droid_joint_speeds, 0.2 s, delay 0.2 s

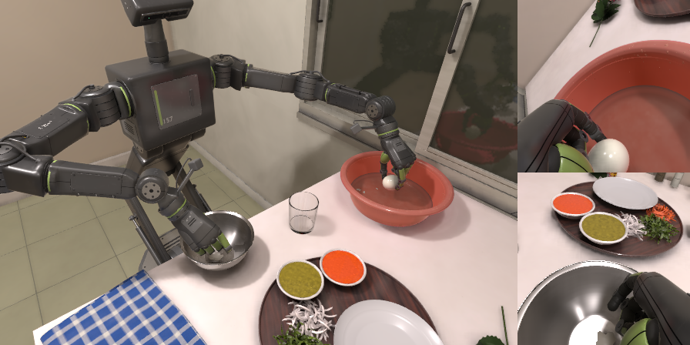R joints 95 59 -108 114 -112 42 -107, 485 -163 57, -11 41 -90, 99 3 -11, 35, tips 14 12 110, 15 82 112, 6 43 73, -10 40 65, -21 39 58. L joints 79 41 -70 53 77 -58 -11, 681 350 80, 2 8 -100, -95 32 1, 24, tips 15 -21 124, 15 -75 125, 7 -45 63, -10 -43 56, -22 -42 51. Torso joints 364. Camera 966 -476 665, -59 56 -58, 69 72 -1

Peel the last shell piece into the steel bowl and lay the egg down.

[0.02, 0.00, 0.01, -0.01, 0.03, 0.01, -0.02, 0.63, 0.000, 0.000, 0.000, 0.000, 0.000, 0.000, 0.000, 0.000, 0.000, 0.000, 0.001, 0.005, 0.000, 0.000, 0.000, -0.01, 0.00, 0.00, 0.00, 0.00, 0.01, 0.00, 0.90, 0.000, 0.000, 0.000, 0.000, 0.000, 0.000, 0.000, 0.000, 0.000, 0.000, 0.000, 0.000, 0.000, 0.000, 0.000, 0.000]
